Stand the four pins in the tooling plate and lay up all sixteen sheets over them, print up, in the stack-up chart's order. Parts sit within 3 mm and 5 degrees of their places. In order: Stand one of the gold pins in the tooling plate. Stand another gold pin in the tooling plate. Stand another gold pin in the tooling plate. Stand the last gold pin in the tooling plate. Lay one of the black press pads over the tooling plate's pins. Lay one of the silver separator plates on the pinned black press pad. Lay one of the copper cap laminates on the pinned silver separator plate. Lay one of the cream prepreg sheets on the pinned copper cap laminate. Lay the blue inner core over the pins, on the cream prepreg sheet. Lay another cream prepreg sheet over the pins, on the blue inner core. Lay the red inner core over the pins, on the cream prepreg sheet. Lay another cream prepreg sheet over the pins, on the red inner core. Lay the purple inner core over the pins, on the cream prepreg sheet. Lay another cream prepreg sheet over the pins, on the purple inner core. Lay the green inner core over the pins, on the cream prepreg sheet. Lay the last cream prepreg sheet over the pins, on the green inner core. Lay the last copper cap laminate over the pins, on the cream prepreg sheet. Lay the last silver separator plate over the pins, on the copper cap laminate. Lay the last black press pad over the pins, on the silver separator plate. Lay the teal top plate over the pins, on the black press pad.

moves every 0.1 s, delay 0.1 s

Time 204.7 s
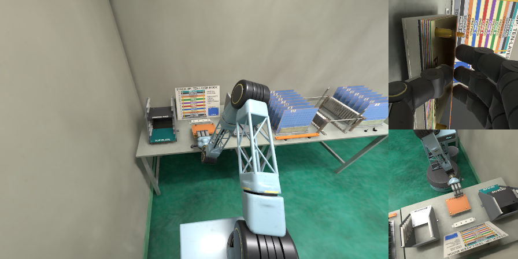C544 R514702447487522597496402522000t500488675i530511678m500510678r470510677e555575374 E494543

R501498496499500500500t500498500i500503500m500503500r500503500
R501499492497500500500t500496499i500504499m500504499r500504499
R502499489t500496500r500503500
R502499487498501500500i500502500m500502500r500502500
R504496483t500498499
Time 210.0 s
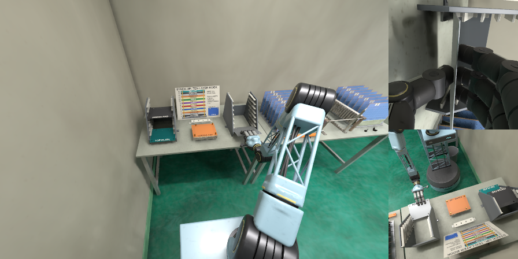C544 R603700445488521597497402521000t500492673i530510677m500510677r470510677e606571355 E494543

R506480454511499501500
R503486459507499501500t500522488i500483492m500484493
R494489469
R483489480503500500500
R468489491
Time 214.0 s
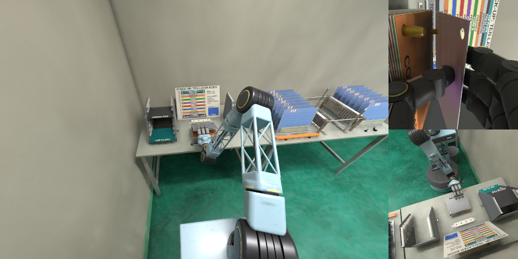C544 R514696454488506599497400506000t500491673i530510678m500509677r470509677e564584377 E494543

R500501498491500498500
R500501497491500498500
R500501497491501499500e503482491
R500501497490501499500
R501501497488500498500
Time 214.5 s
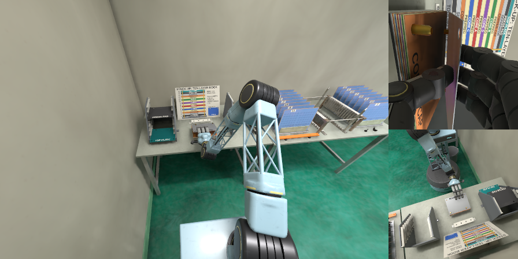C544 R515698453489521597496402521000t500491674i530509677m500509677r470509677e565575373 E494543

R501501497487500498500
R501501497487500498500
R500502497487501498500
R500502498487501498500i500481490r500487493
R500501498489500498500
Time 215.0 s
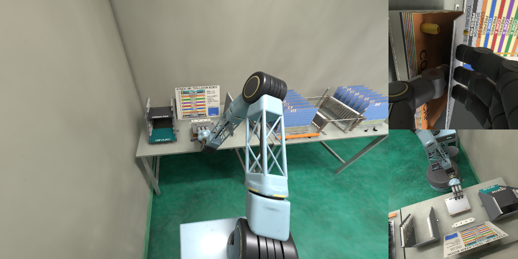C544 R515699453490541591493409541000t500489675i530510677m500509677r470508676e564565367 E494543

R500500497492500499500
hold
Rt500523488m500485493r500488494
hold
hold
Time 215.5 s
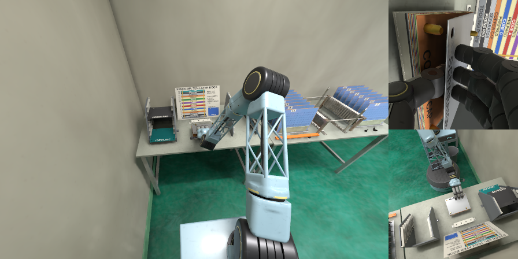C544 R515700453491550586493414550000t500488676i530509677m500508676r470508676e562560364 E494543

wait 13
Rt500524487m500486493r500489495
hold
hold
R501499497t500520490i500484493m500488495r500490496
Rt500509496i500493497m500495498r500496498
Rt500499500i500501500m500501500r500500499
Rr500501500
R501498497i500501500m500501500
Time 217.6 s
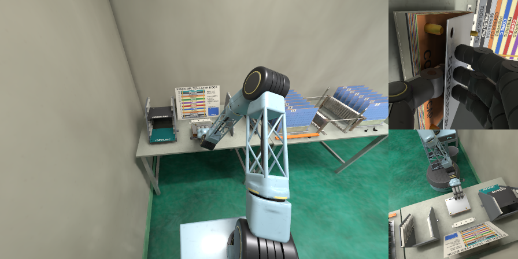C544 R515700452491551586493414550001t500486676i530510677m500510677r470509676e562560364 E494543

R501497497t500501499i500501500m500501500r500501500
R501498492t500499499i500502500m500503500r500503500
R501499485t500497499i500504500m500504500r500504500
R503499477m500503500
R504499473m500501500e506495496
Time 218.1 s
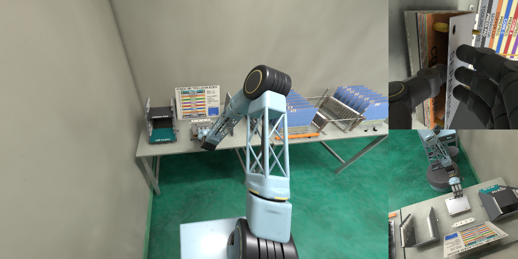C544 R515699446491551586492414550008t500482676i530513677m500513677r470512676e562558363 E494543

R503498477503500501500t500500498
R502498483506500502500t500500499i500501500m500501500r500501500
R500497486509499502500t500499500i500501500m500502501r500502501
R499495486511499502500i500502500m500503501r500503501
R491491490511500503500
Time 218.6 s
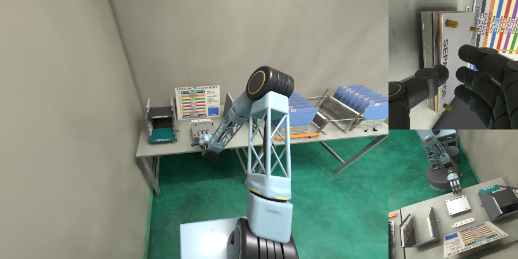C544 R516698438490543590494410542009t500482675i530515677m500514677r470514677e565560364 E494543

R481489496510500502500r500502501
R467484502508500501500i500501501
R456480506506500501500
R450477508504500501500e471496500
R449478509503500500500e471496499
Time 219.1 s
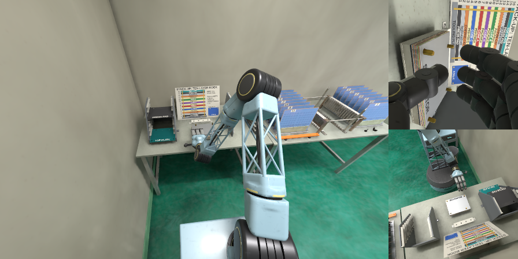C544 R499688438488529595497404529011t500481675i530517678m500516678r470516678e555563367 E494543

R448478509503500500500e470495498
R447478509e469495497
R447479509e470494495
R447480508e472495495
R447482508498500500500e473496495
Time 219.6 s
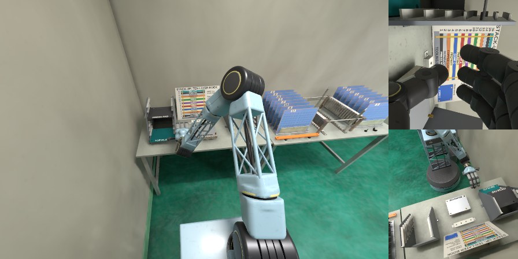C544 R474678442488527596497404527011t500481675i530517678m500516678r470516678e543560366 E494543

R447481509
R447481509497500500500
R447483509496500500500
R449486510495500499500e477501496
R451489511494499499500
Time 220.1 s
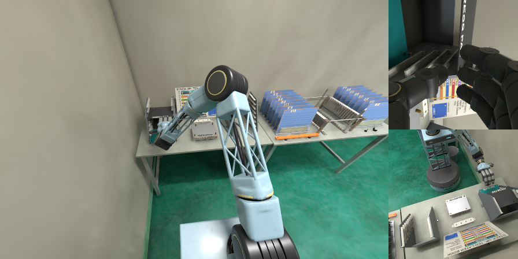C544 R446670447489531594497405531011t500481675i530517678m500516678r470516678e528559363 E494543

R456494512492499499500
R463498511492500499500
R474501509493500500500
R483501506495499500500
R492500503
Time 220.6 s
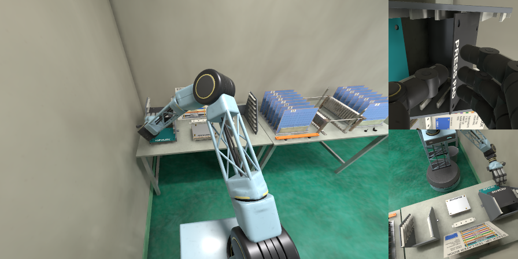C544 R427668452489543590495410543011t500481675i530517678m500516678r470516678e518562362 E494543

hold
hold
hold
hold
hold
R500503508
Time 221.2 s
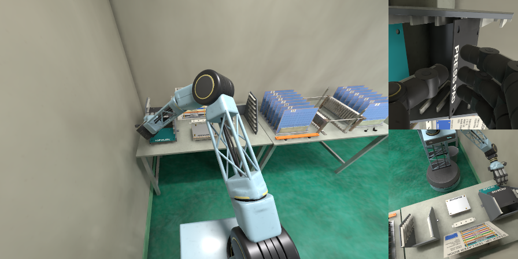C544 R426668452489544589495410544011t500481675i530517678m500516678r470516678e517562362 E494543

R499506515
R498509519e500514509
R498508519e501515510
R499506516e500511507
R499504512t500501500i500497499m500499500r500498500
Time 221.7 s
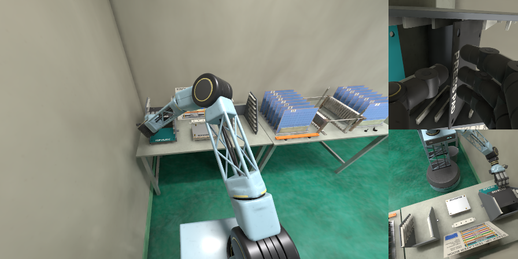C544 R425671459489544589495410544011t500481675i530517678m500516678r470516678e517567365 E494543

R499502506t500504500i500494499m500496500r500495500
R500501503i500494500
Rm500496500r500495500
R500500501t500504500i500499500m500496500r500495500
Rt500499500i500501500m500496500r500500499
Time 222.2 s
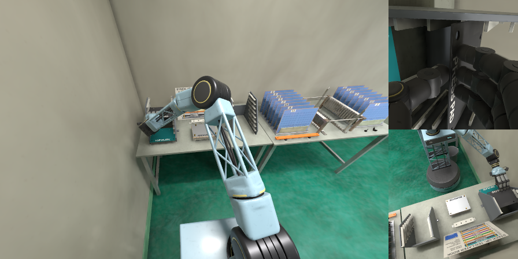C544 R424672463489544589495410544004t500484676i530512678m500512678r470511679e516569367 E494543

Rt500499500i500499499m500501500r500499499
Rt500511495i500493497m500495497r500493497
Rt500522489i500487495m500490495r500487495
R501500498t500529484i500483493m500484493r500483493
R501497490502500501500
R502493481506500501500t500527485m500486494r500484493
R503487471510500501500
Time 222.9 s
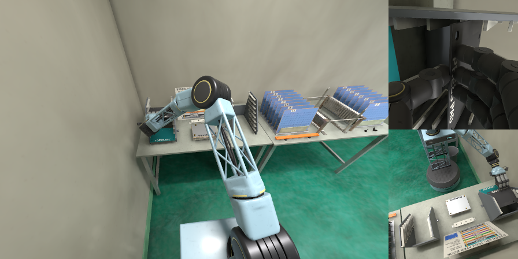C544 R425672462488543590495410542000t500487675i530509677m500509677r470510677e516569366 E494543

R504482464514500502500
R505476458516500502500t500525486e493488490
R506473454516501502500e492488489
R506476451513501502500
R506481448509501501500t500522489i500484493m500486494r500483493
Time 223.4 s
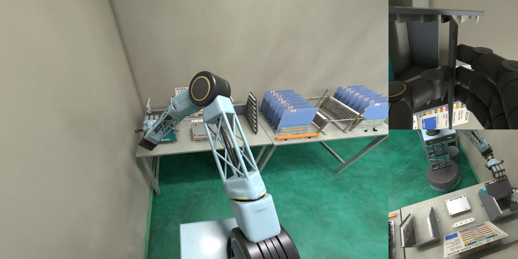C544 R427662443487520597498402520000t500490673i530509677m500510677r470510677e514562361 E494543

R508487452505501500500
R512492459503501500500
R522499473e504493496
R533505486502501500500e512497502
R546510496
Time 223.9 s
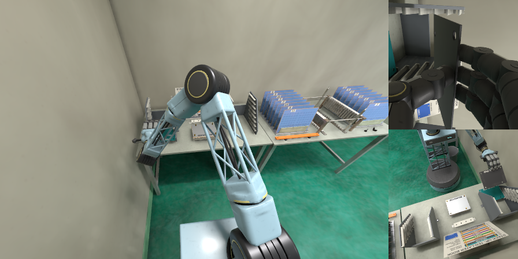C543 R435657420487512599499401512000t500490673i530510678m500510677r470509678e514555356 E494543

R552512500502500500500
R555513501503500500500t500520489i500482491m500485492r500483491
R556514502e524503509
R555515503502501500500e526506511
R555515505502501500500
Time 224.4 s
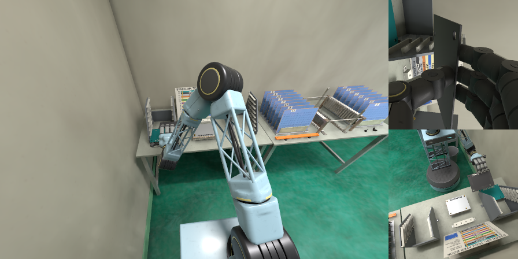C544 R459663420487509599499400509000t500490673i530510678m500510677r470509678e523555358 E494543

R554518509503500500500
R551520513504500500500
R549523519504500501500
R545525524505500501500
R542526528505501500500t500520490m500485493e521532522
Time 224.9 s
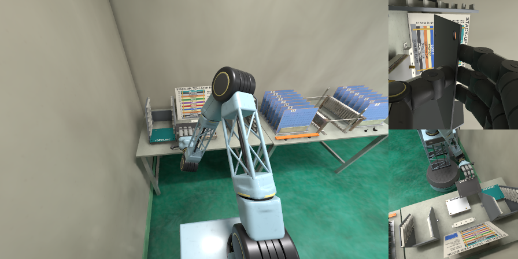C544 R486672426487504599500400504000t500490673i530510678m500510677r470509678e535561365 E494543

R539528530506501500500
R537528532506500501500
R535528531505500501500
R530524526505500500500
R524520521504500500500
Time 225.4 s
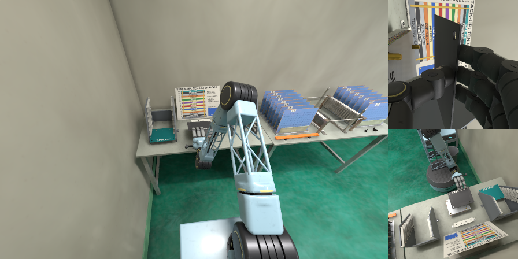C544 R506687442487494599501400494000t500490673i530510678m500510677r470509678e545579376 E494543

R514516513
R507512506t500519491i500481491r500483491
R503507501
hold
hold
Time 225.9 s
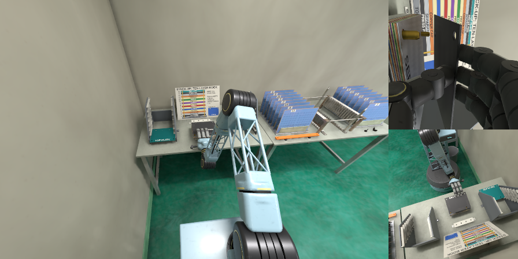C544 R514694448487491599501400491000t500490673i530510678m500510677r470509678e548588380 E494543

hold
R499504501500500499500
R499508501500500498500
R499509501499500498500
R500507500498500499500
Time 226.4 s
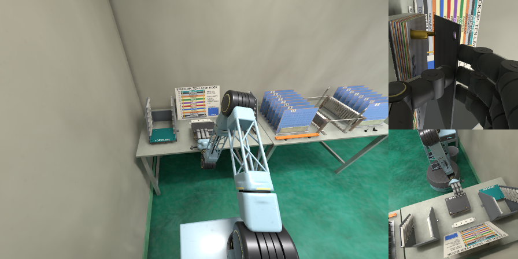C544 R513697448487491599500400491000t500490673i530510678m500509677r470509678e548589380 E494543

R500505499496500499500
R500504499494500499500
R500502499493500499500
R500501499493501499500
R500501499493501499500
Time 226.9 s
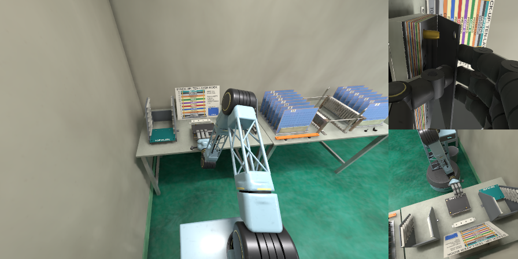C544 R513699448487500599498400500000t500490673i530510678m500509677r470508678e548586379 E494543

R500501499492500499500
R500500499492500499500
R500501499492500499500
R500502499492500499500
R501501499492501499500
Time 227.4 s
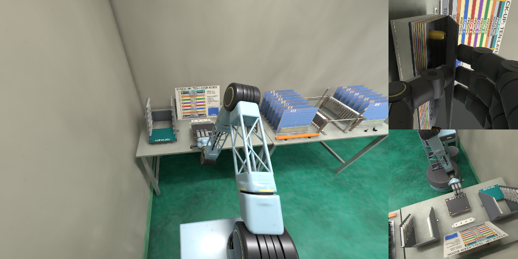C544 R513700448488515598496401514000t500489674i530509678m500509677r470508677e548577375 E494543

R501500499493501499500
R500500499495500499500
R500501499497500499500
hold
Rt500520491i500482490m500487494r500482491
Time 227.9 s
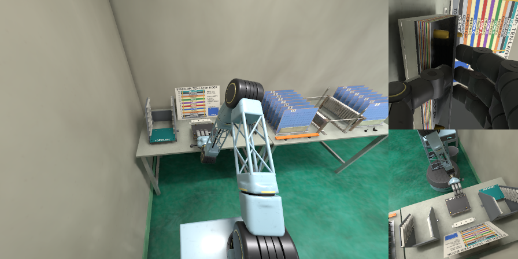C544 R513701448488522597495402521000t500489674i530509678m500509677r470508677e549573373 E494543

hold
R500500499499500500500t500515493i500486493m500490495r500487493
R500499499t500506498i500495498m500497499r500496498
Rt500500499i500501500m500501500r500501500
R500499500i500501500
R500499500t500499500i500501500m500501500r500501500
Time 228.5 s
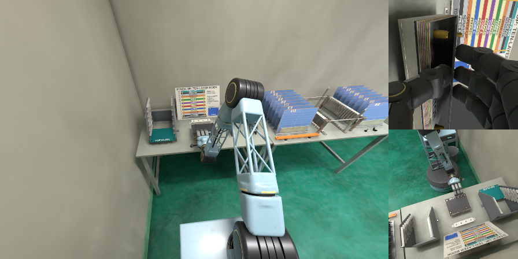C544 R513701448488523597496403522000t500487674i530511678m500510678r470510678e549573373 E494543

R500498500t500499500
R500498499t500497500i500503500m500503500r500503500
R501499496499500500500
R501499492498500501500
R502499489497500501500t500499500
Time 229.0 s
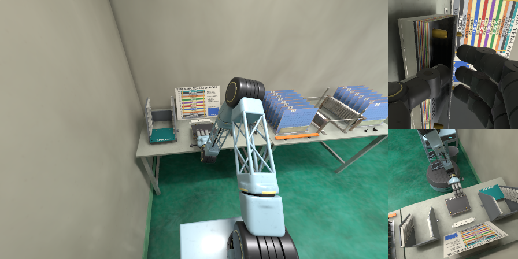C544 R514700446488524596496403524007t500483675i530514678m500513677r470513678e549571372 E494543

R502499488498500501500t500499500e506494497
R502497484499500501500t500500499e506495497
R500495479t500499500i500502500m500502500r500502500
R490494478t500497500i500505500m500504500r500505500
R478497480501500500500t500497501m500505500r500505500
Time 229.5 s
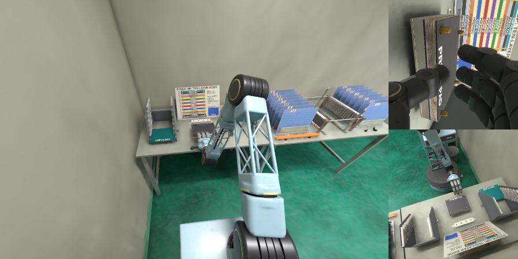C544 R513698437488526596497403526009t500482674i530515678m500515677r470514678e550568370 E494543

R463501485t500497501r500504500
R452504488501500500500t500498501
R446505489501500500500
R445505489r500501500e465514504
R444505489499500500500e466512502
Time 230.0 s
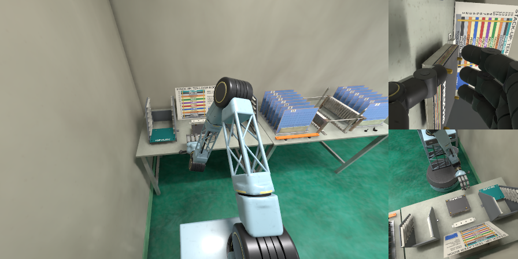C544 R492700431488525596497403524016t500480675i530519678m500519678r470518678e537571372 E494543

R444504489e466510500
R444504489498500500500e466508498
R445504489497500499500e467507496
R445503489496500499500e468504494
R445503490496500500500e470505494
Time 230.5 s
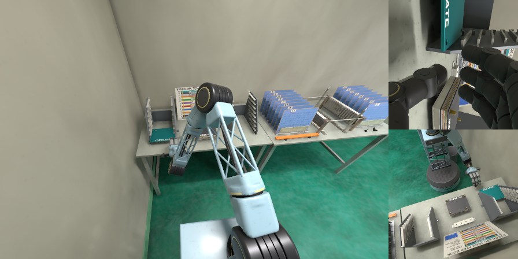C544 R463702425488528595496404528016t500480675i530519678m500519678r470519678e520577372 E494543

R446503494494500500500e475504494
R449503498492500499500e480501494
R456502504490500499500
R462502507490499499500
R473501509491499499500
